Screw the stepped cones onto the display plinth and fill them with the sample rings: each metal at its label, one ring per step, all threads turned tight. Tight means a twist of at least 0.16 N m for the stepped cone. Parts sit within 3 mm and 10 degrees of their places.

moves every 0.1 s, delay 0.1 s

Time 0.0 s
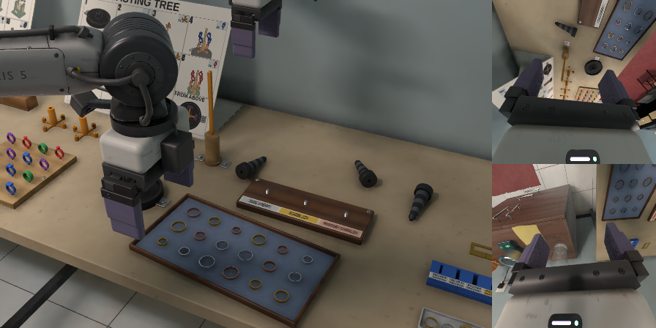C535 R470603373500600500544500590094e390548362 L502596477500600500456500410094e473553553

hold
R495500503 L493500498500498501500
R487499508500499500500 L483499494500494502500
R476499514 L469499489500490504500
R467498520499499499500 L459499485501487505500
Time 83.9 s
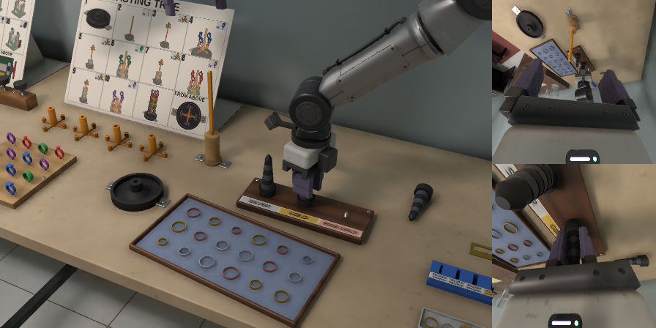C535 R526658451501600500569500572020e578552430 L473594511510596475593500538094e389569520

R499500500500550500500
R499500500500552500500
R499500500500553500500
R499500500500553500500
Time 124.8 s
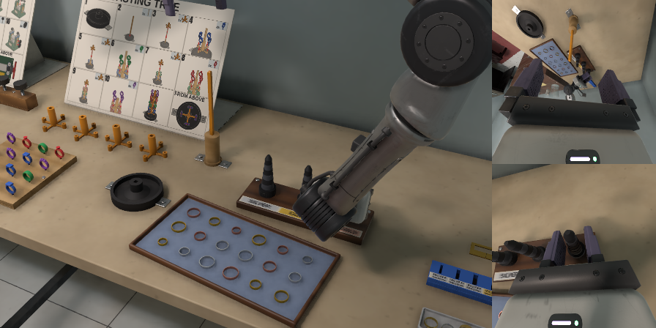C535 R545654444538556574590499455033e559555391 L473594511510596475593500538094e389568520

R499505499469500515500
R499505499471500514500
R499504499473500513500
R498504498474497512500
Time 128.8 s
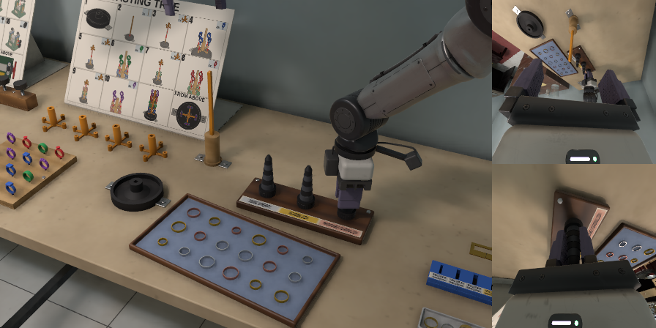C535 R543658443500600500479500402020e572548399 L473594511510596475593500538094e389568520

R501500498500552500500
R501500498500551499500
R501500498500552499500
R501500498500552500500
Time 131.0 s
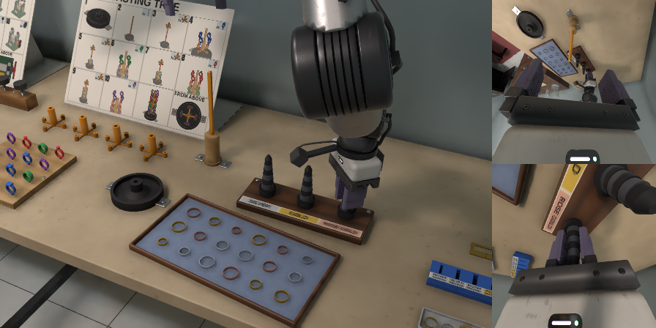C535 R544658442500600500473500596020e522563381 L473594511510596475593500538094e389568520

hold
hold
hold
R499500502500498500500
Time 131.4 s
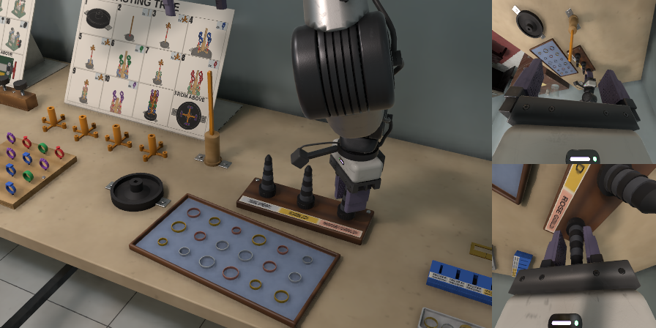C535 R545658442500600500472500596031e522563380 L473594511510596475593500538094e389568520

R499500501500481500500
R498500501500460500500
R500500501500450500500
R500500500500448500500
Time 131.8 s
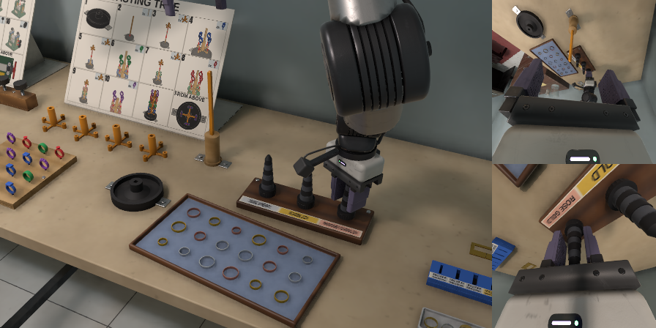C535 R544658442500600500430500572031e534560380 L473594511510596475593500538094e389568520

R499500499500448500500
R500500500500448501500
R500500500499448501500
R501500500499449500500
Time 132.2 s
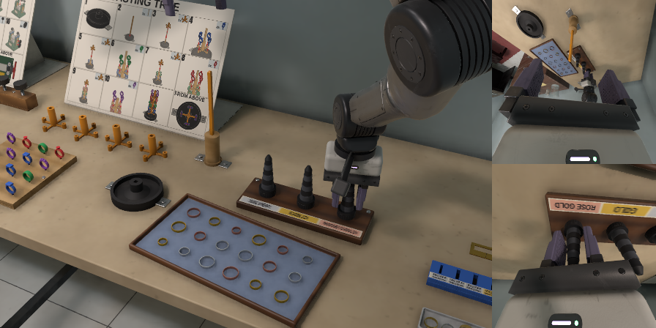C535 R544658442500600500400500510031e548556383 L473594511510596475593500538094e389568520

R500500500500449500500
R500500500500448501500
R500499500500448501500
R500499500500449500500
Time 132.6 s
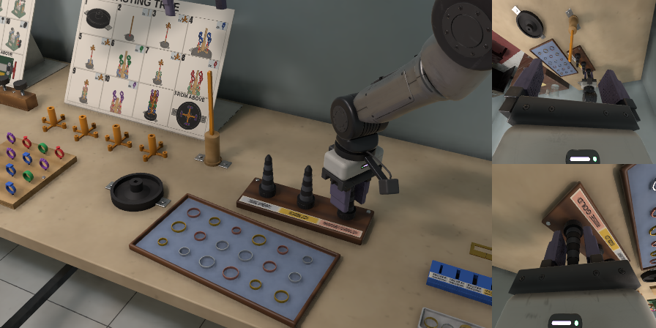C535 R544658442500600500423500436031e563551391 L473594511510596475593500538094e389568520

R500500500500449500500
R500500500499448501500
R500500500499448501500
R500500500500449500500
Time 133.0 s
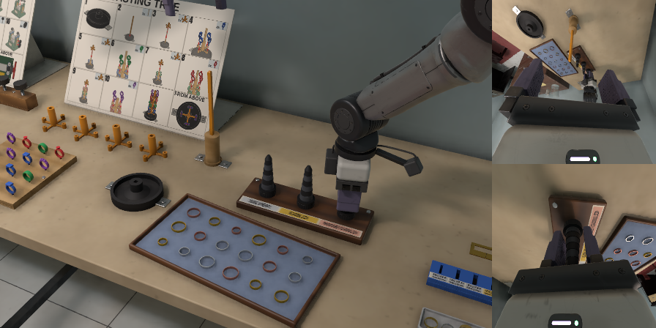C535 R544658442500600500491500400031e572548400 L473594511510596475593500538094e389568520

R500500500500449500500
R500500501500448501500
R501500501500448501500
R500500500500448500500
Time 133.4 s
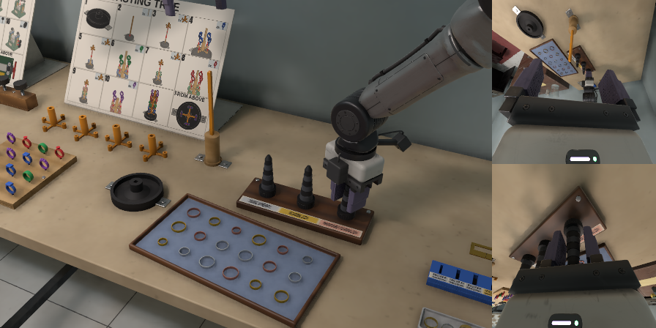C535 R544658442500600500564500423031e578546408 L473594511510596475593500538094e389568520

R499500499499449500500
R500500500499449500500
R501500501500448500500
R500500500500448501500
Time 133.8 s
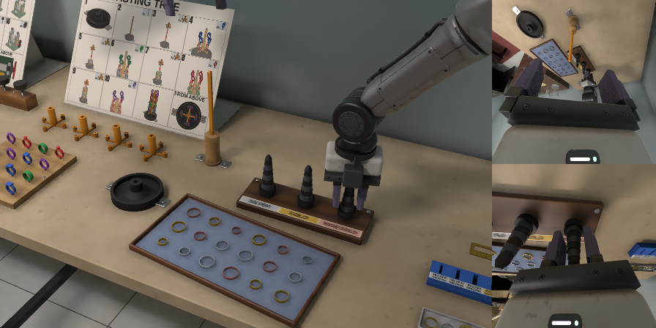C535 R544658442501600500600499501031e583544418 L473594511510596475593500538094e389568520

R499500500500448501500
R500500500500450500500
R500500500500466500500
hold
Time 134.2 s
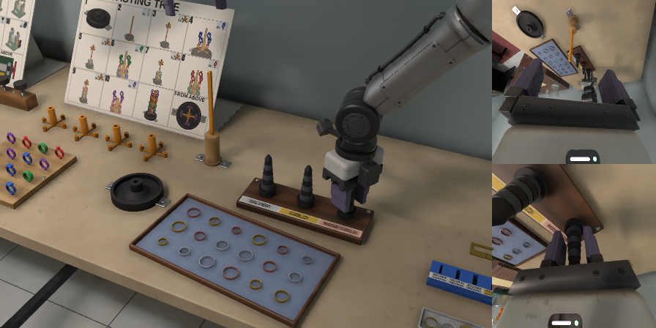C535 R544658442500600500577500564031e585543426 L473594511510596475593500538094e389568520

hold
R500500500499500500500
hold
hold
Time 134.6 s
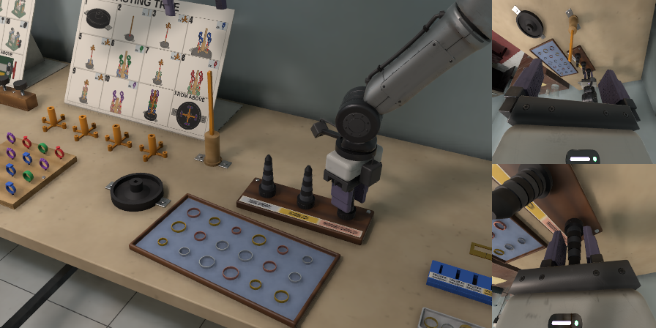C535 R544658442500600499575500566031e585543427 L473594511510596475593500538094e389568520

R500500499500501500469
hold
hold
hold
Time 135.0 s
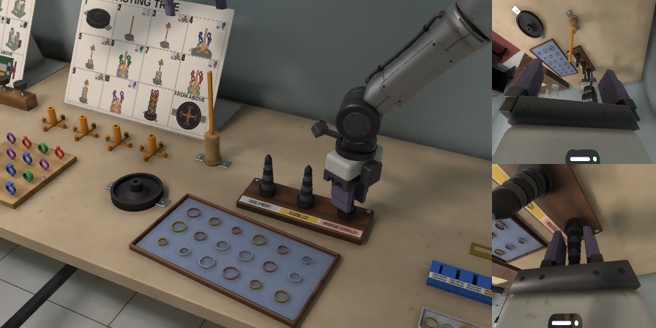C535 R544658442500600499576500565031e585543427 L473594511510596475593500538094e389568520

hold
hold
hold
hold
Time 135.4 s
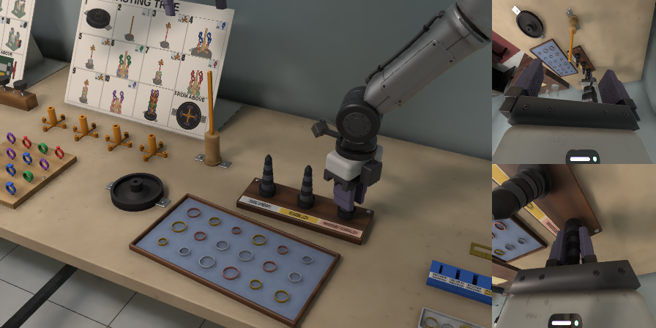C535 R544658442500600500576500565020e585543427 L473594511510596475593500538094e389568520

R499500500500501500500
R499500500500517500500
R499500500500538500500
R499500500500550500500
R500500500500552500500
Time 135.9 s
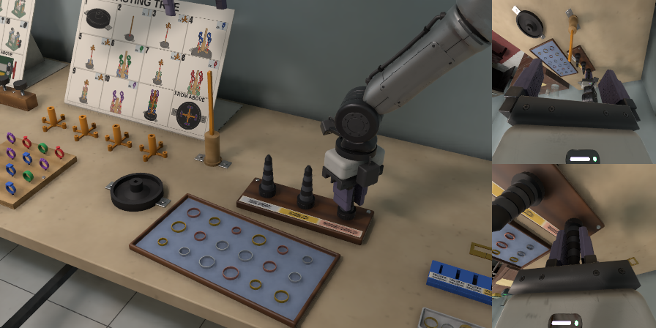C535 R544658442500600499591500542020e584544423 L473594511510596475593500538094e389568520

R500500500500552499500
R500500500500552499500e491504477
R500500500500552499500
R501500500500551499500
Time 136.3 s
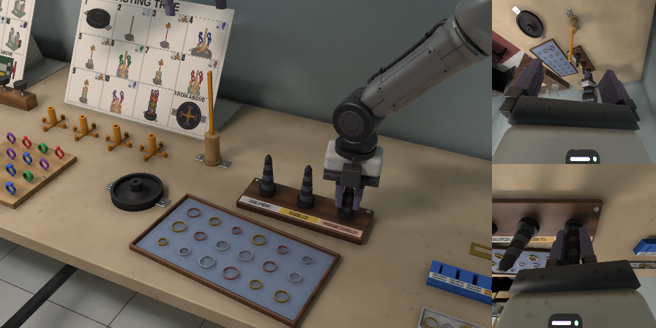C535 R544658442500600499593500464020e581545414 L473594511510596475593500538094e389568520

R501500500500552499500
R501500500500552499500
R501500500500551499500
R501500499500552499500
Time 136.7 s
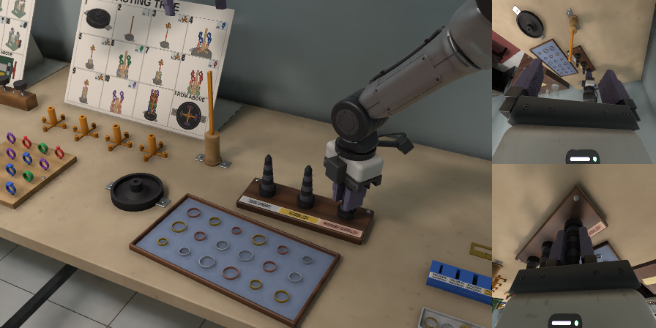C535 R543658442499600500541500409020e577547406 L473594511510596475593500538094e389568520

R501500499500552499500
R501500499499552499500
R501500499499552500500
R501500498500552500500
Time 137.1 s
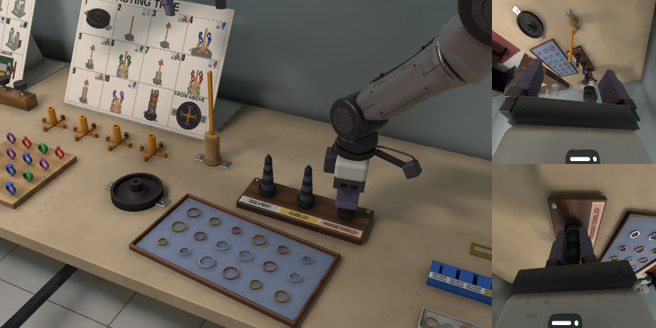C535 R544658443500600500455500411020e569549396 L473594511510596475593500538094e389568520

R501500498500551499500
R501500498499551500500
R500500498500552500500
R500500498500552499500e465511479
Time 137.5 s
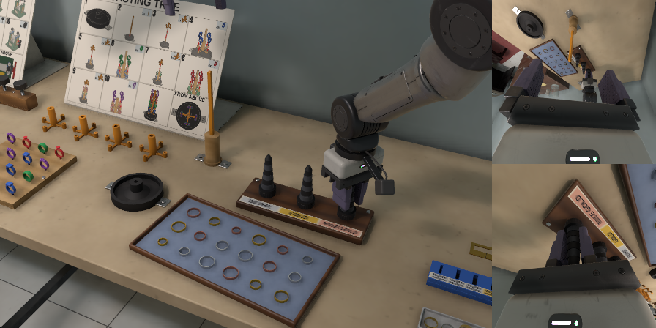C535 R544658443500600500408500460020e561552390 L473594511510596475593500538094e389568520

R500500498499551500500
R499500498499552500500
R499500498500552500500
R499500498500552500500
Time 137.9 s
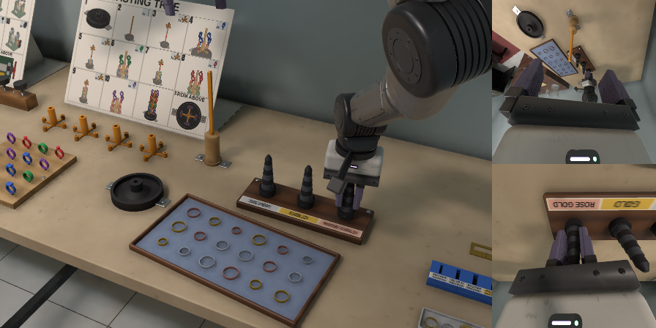C535 R544658443500600500411500546020e541558381 L473594511510596475593500538094e389568520

R499500498499551500500
R498500498499550500500
R498500498500534500500
R498500499499513500500
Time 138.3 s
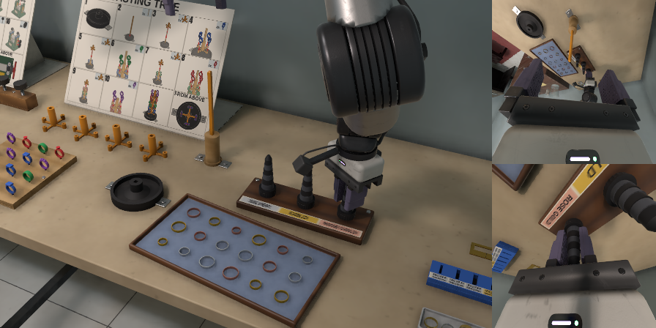C535 R544658442500600500460500592020e526562380 L473594511510596475593500538094e389568520

R498500499499502500500
hold
R500500499500500500500
hold
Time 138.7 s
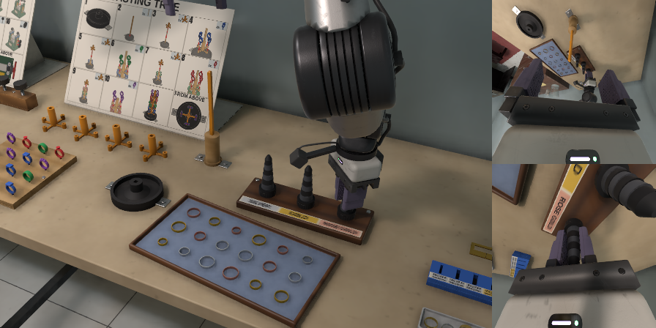C535 R544658442500600500472500596020e522563381 L473594511510596475593500538094e389568520

hold
hold
R500500499500499500511
hold
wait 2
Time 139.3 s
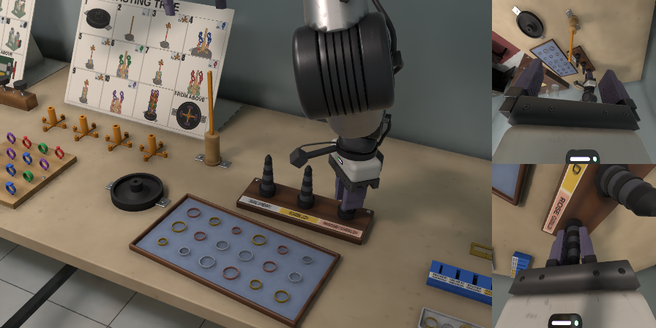C535 R544658442500600500473500596021e522563381 L473594511510596475593500538094e389568520

hold
R498500503500485500500
R498500501499464500500
R500500500500451500500
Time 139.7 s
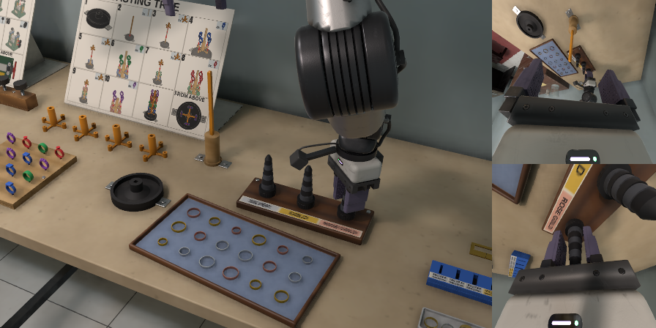C535 R544659442500600500464500593031e524562380 L473594511510596475593500538094e389568520

R500500500500448500500
R499500500500448501500
R500500501500448501500
R501500500500448500500
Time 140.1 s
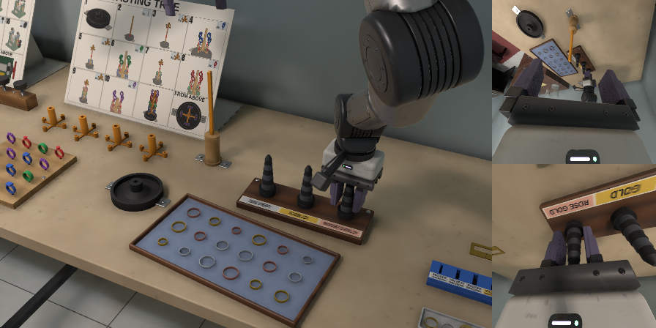C535 R544659442500600500409500542031e543557382 L473594511510596475593500538094e389568520

R500500499499449500500
R499499500499449501500
R500499501500449501500
R501500500500449501500
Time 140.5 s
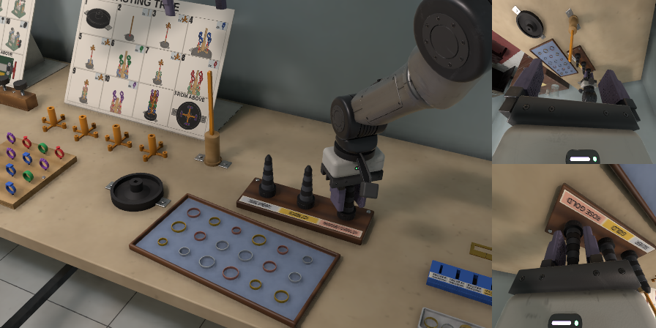C535 R544659442501600499406500465031e559553389 L473594511510596475593500538094e389568520

R500500499500449500500
R500500500500448500500
R500500500499448501500
R500500501499449501500
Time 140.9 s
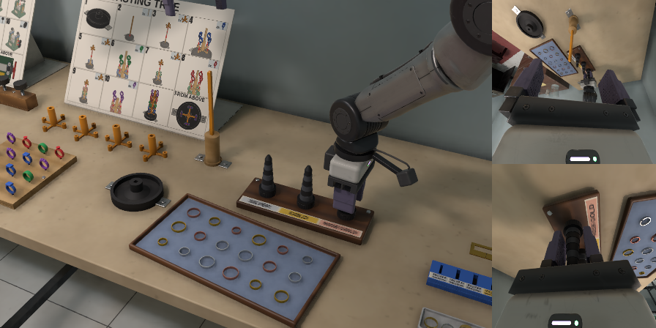C535 R544659442500600500468500405031e572549400 L473594511510596475593500538094e389568520

R500500500500449500500
R500500500500448500500
R500500500500448501500
R500499500500449501500
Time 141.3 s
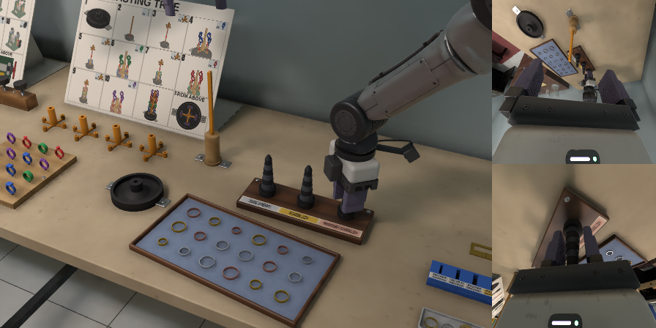C535 R544659442500600500545500411031e578546408 L473594511510596475593500538094e389568520

R500500500500449500500
R500500500500448500500
R500500500499448500500
R500500500499449500500
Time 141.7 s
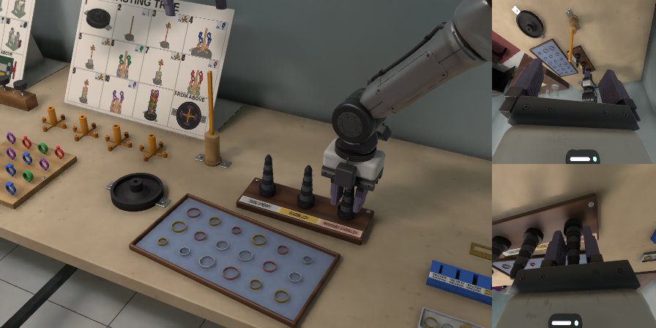C535 R544659442500600500595500469031e582545416 L473594511510596475593500538094e389568520

R500500501500449501500
R500500500500448501500
R500500500500448500500
R500500500500462500500
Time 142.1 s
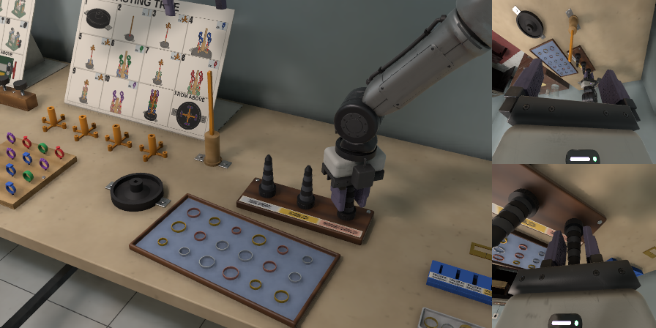C535 R544659442500600500593500536031e584544423 L473594511510596475593500538094e389568520

R500500500500483500500
hold
hold
R500500500499501500469
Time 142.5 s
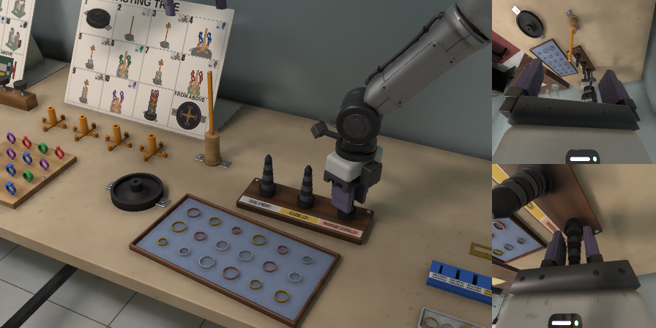C535 R544659442500600500575500566031e585543427 L473594511510596475593500538094e389568520

hold
hold
hold
R499500500
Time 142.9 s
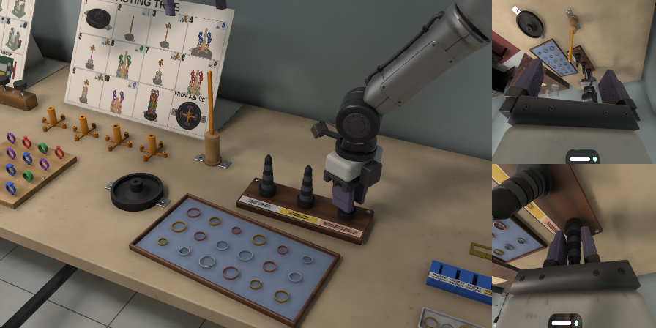C535 R544659442500600499576500566021e585543427 L473594511510596475593500538094e389568520

hold
hold
R499500500500514500500
R499500500501535500500
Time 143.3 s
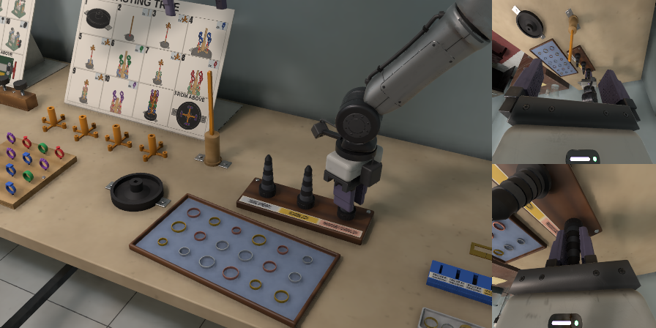C535 R544659442500600499577500564020e585543427 L473594511510596475593500538094e389568520

R499500500501548500500
R499500500500552500500
R500500500500552500500
R500500500501552499500
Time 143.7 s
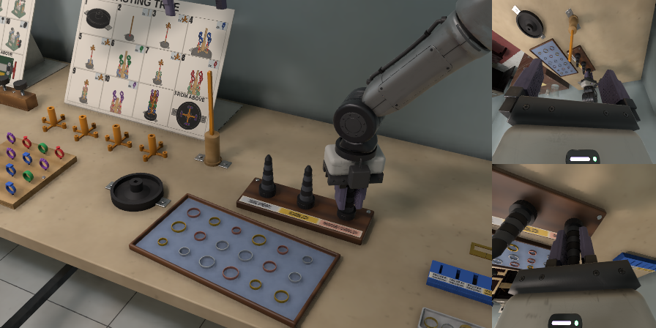C535 R544659442500600499599500488020e583545418 L473594511510596475593500538094e389568520

R500500500500552499500e491504477
R500500500500552500500
R501500500500552499500
R501500500500552499500
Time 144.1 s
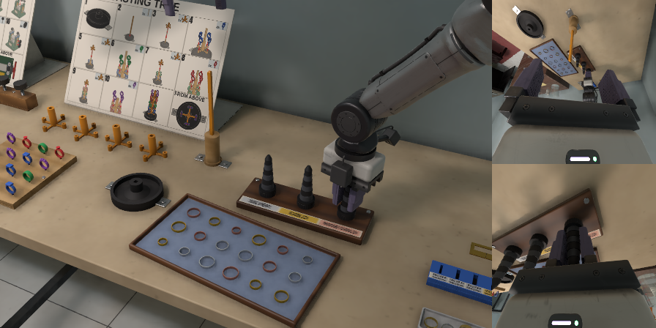C535 R543659442500600500561500421020e578546409 L473594511510596475593500538094e389569520

R501500500500551499500
R501500500500551499500
R502500499500552499500
R502500499500552499500
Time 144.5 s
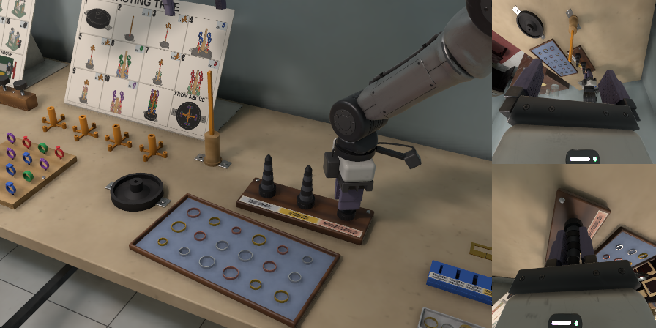C535 R543659443500600500487500401020e573548401 L473594511510596475593500538094e389569520

R501500499500552499500
R501500498500551499500
R501500498500551500500
R501500498500552500500
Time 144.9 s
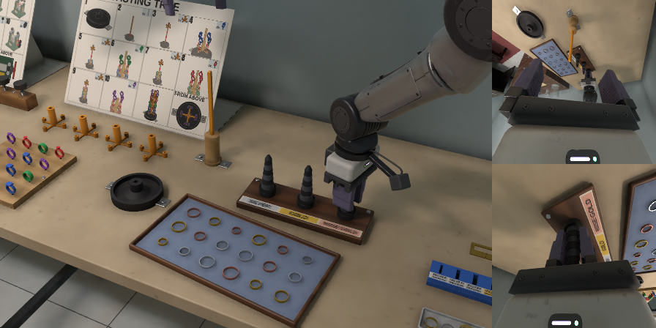C535 R544659443500600500427500432020e567550395 L473594511510596475593500538094e389569520

R501500498499552500500
R500500498499552500500e466510480
R500500497500552499500
R500500497500551500500
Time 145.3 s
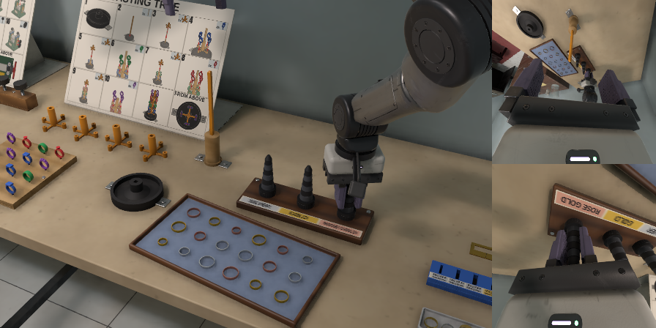C535 R544659443500600500401500514020e551555384 L473594511510596475593500538094e389568520

R499500498500551500500
R499500498499552500500
R499500498499552500500
R498500498500552500500
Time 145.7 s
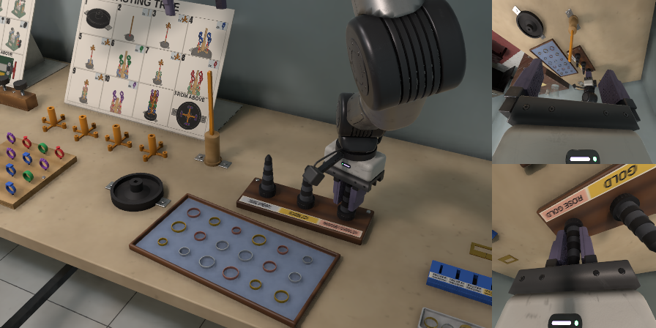C535 R544659443500600500440500580020e532561380 L473594511510596475593500538094e389568520

R498500498500538500500
R498500498499517500500
hold
hold
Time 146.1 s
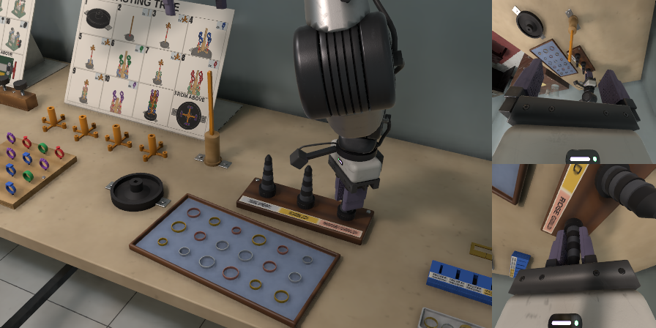C535 R544659442500600500472500596020e522563381 L473594511510596475593500538094e389568520

R500500499500500500500
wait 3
R500500499500499500511
hold
hold
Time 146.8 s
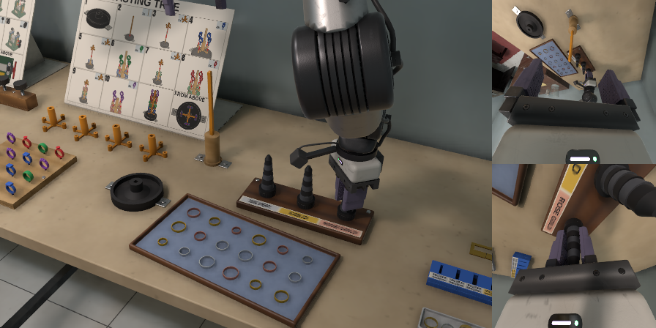C535 R544659442500600500473500596020e522563381 L473594511510596475593500538094e389568520

hold
hold
hold
R499500502500496500500
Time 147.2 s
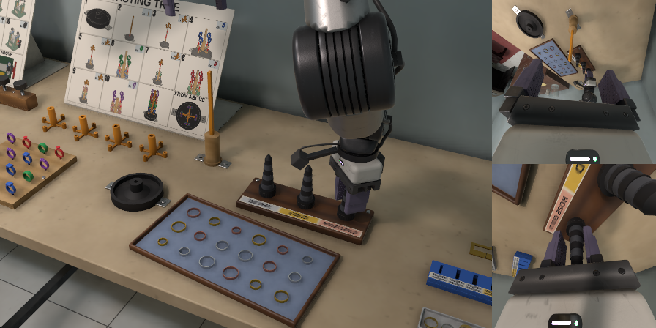C535 R545659442500600500473500596031e522563381 L473594511510596475593500538094e389568520

R498500501500478500500
R498500501500459500500
R500500500500450500500
R500500500500448500500
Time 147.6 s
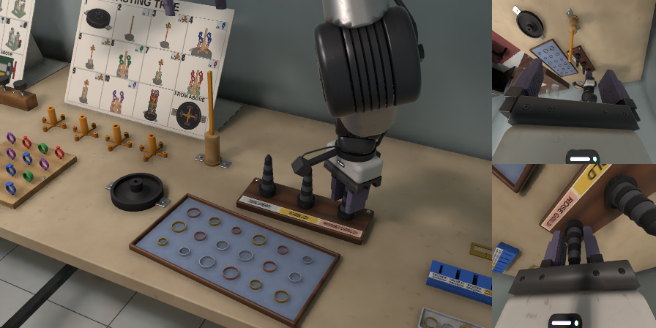C535 R544659442500600500444500583031e530561380 L473594511510596475593500538094e389568520

R499500499499448501500
R500500500499449501500
R501500500500449501500
R500500500500449501500
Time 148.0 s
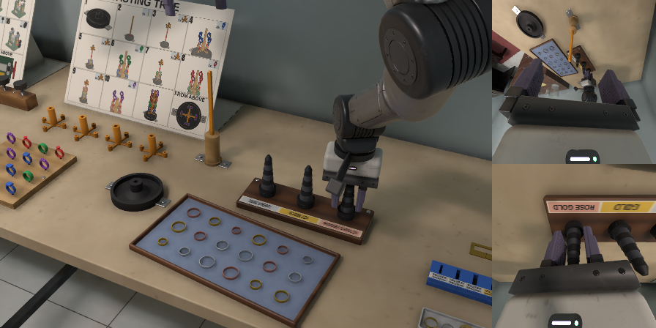C535 R544659442500600500400500508031e553555386 L473594511510596475593500538094e389568520

R500499500500448500500
R500499500500448500500
R500500500500449501500
R500500500500449501500
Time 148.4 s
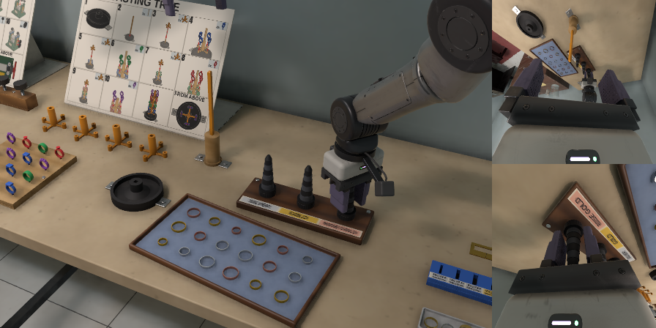C535 R544659442501600500418500443031e563551391 L473594511510596475593500538094e389568520

R500500500499449500500
R500500500499448500500
R500500500500448501500
R501500500500448501500
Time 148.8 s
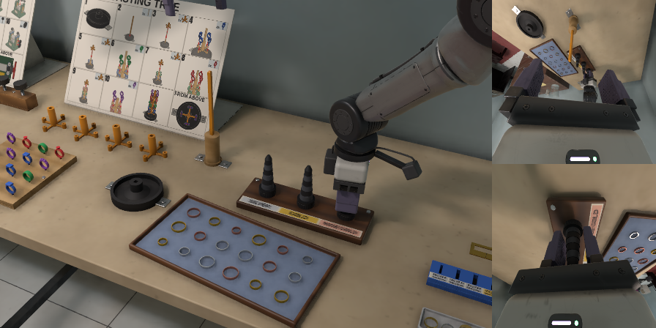C535 R544659442500600499483500401031e572549400 L473594511510596475593500538094e389568520

R500500500500449500500
R500500501500449500500
R500500500500448500500
R501499500500448500500
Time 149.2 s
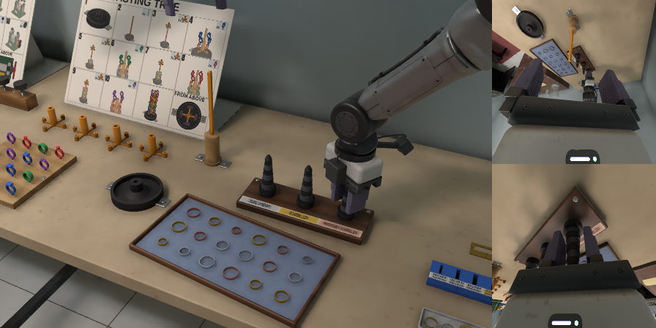C535 R544659442500600500558500418031e578547409 L473594511510596475593500538094e389568520

R500500500499449500500
R499500500499449501500
R499500500500448501500
R500500500500448500500
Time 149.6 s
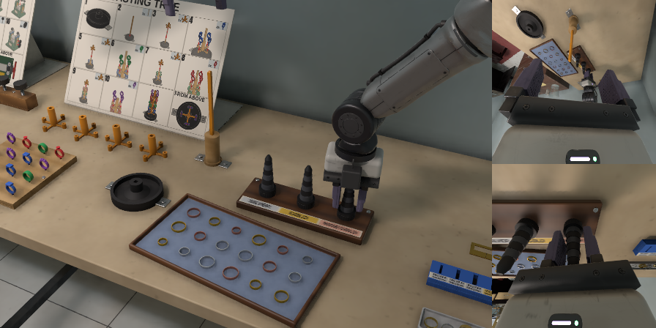C535 R544659442500600500599500483031e582545417 L473594511510596475593500538094e389568520

R500500500500448500500
R500500501500451500500
R500500500499469500500
R500500500499489500500
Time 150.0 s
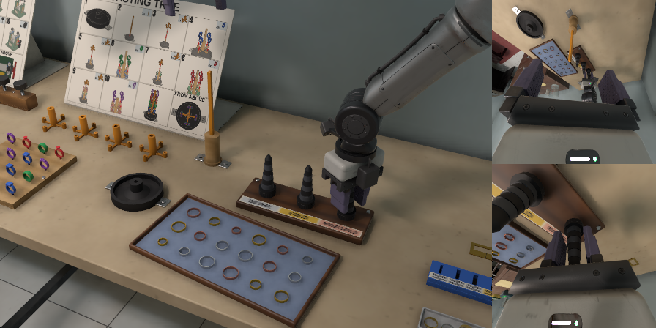C535 R544659442500600500578500562031e585544427 L473594511510596475593500538094e389568520

hold
R500500500500500500500
R500500500500500500469
hold
hold
